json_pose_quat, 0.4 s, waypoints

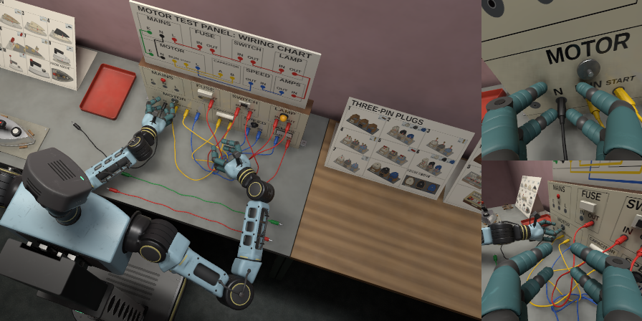R 449 -286 211, 55 78 -29, 82 -57 0, 22, tips 19 -19 131, 19 19 131, -19 20 131, -19 -20 131. L 604 -4 68, 96 3 -28, -4 -98 -21, 36, tips 19 26 131, 19 -26 131, -19 -13 126, -19 13 126. Base. Camera -169 -526 1682, 38 10 -92, 32 -95 2
{"right": {"position": [0.449, -0.286, 0.211], "rotation": [0.274, -0.714, -0.371, -0.527], "gripper": 0.022, "thumb": [0.019, -0.019, 0.131], "index": [0.019, 0.019, 0.131], "middle": [-0.019, 0.020, 0.131], "ring": [-0.019, -0.020, 0.131]}, "left": {"position": [0.604, -0.004, 0.068], "rotation": [0.075, -0.797, 0.078, -0.595], "gripper": 0.036, "thumb": [0.019, 0.026, 0.131], "index": [0.019, -0.026, 0.131], "middle": [-0.019, -0.013, 0.126], "ring": [-0.019, 0.013, 0.126]}, "base": [0.000, 0.000, 0.000]}

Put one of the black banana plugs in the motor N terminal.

{"right": {"thumb": [0.019, -0.020, 0.131]}, "left": {"position": [0.593, -0.004, 0.072], "middle": [-0.019, -0.025, 0.130], "ring": [-0.019, 0.023, 0.130]}}
